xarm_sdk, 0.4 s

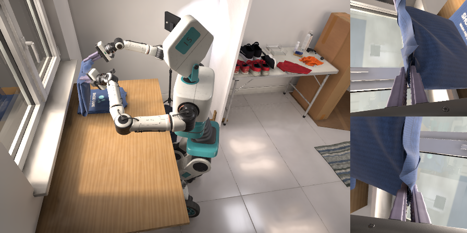R 796 -198 1116, 83 33 -45, 42 15 89, 8. L 720 4 1117, 87 -34 -36, -42 -15 -89, 8. Base. Camera 0 1102 1951, 9 -73 -68, -98 -17 5
right.set_servo_cartesian([795.5, -198.4, 1116.0, 116.6, -0.7, 111.4])
right.set_gripper_position(53)
left.set_servo_cartesian([720.5, 4.2, 1116.8, -111.6, -15.7, -104.9])
left.set_gripper_position(53)
base.move(0.0, 0.0, 0.0)

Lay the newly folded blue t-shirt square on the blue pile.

right.set_servo_cartesian([813.5, -221.0, 1113.8, 111.9, -0.7, 111.0])
right.set_gripper_position(0)
left.set_servo_cartesian([739.0, -18.3, 1114.3, -107.6, -13.5, -105.9])
left.set_gripper_position(30)
base.move(-0.3, 0.0, 0.0)
